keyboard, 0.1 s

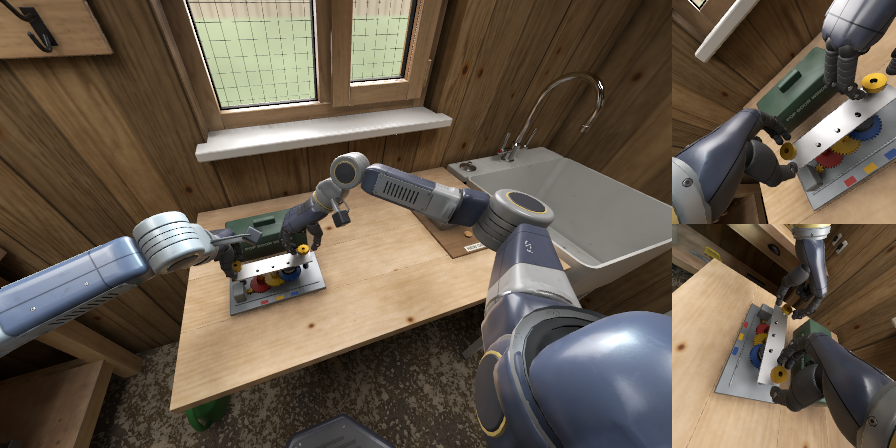R -82 453 389, 0 100 0, -100 0 -8, 36, tips 15 21 124, 24 72 125, 6 72 125, -10 40 65, -22 40 58. L -239 453 334, 0 100 0, 21 0 -98, 35, tips 14 -22 124, 24 -72 126, 6 -72 125, -10 -41 65, -21 -39 59. Base. Head -18 43. Camera 544, 0 69 72, 100 0 0

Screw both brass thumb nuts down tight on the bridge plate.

R> f1 q11 x1 thumb 1 1 0 middle 0 -1 0 little 1 -1 1 L> w1 q10 x2 thumb 1 -1 0 index 0 3 -1 middle 0 1 0
